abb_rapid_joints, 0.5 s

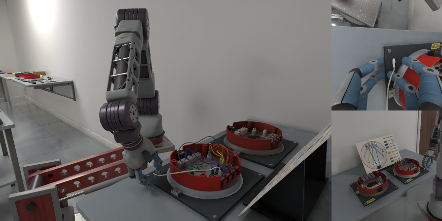R joints 113 31 105 15 66 -145, 191 -445 27, 36 23 -91, 84 34 42, 40, tips 18 -13 146, 18 42 147, -18 8 147, -18 -13 147. Torso joints 285. Base. Camera 23 -1037 414, 34 90 -27, 93 -36 -2
MoveAbsJ [113.1,31.4,104.5,15.1,65.8,-144.8], vmax, fine, tool0;
g_MoveTo 39.5;
Set_thumb [18.3,-13.4,146.4];
Set_index [18.4,42.1,146.8];
Set_middle [-18.4,7.9,146.7];
Set_ring [-18.4,-12.7,146.7];
Set_torso [285.1];
Set_base [0.0,0.0,0.0];

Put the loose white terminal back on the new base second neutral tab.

MoveAbsJ [113.7,28.3,109.3,17.5,58.4,-140.9], vmax, fine, tool0;
g_MoveTo 39.8;
Set_thumb [18.3,-13.3,146.4];
Set_index [18.4,42.5,147.0];
Set_middle [-18.4,7.6,146.7];
Set_ring [-18.4,-12.6,146.8];
